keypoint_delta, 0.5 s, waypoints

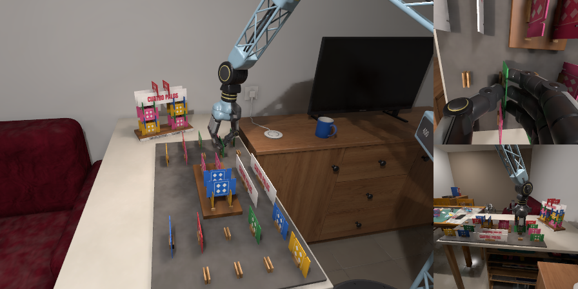R 28 471 913, -12 99 -3, -97 -13 -21, 0, tips 0 -14 176, 30 9 179, 0 10 178, -30 9 179. Base. Camera 552, 1 47 88, 100 -2 0

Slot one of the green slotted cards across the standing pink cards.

R485433451499500492515501480t500514494i500496497m500492498r500494497 B500500500
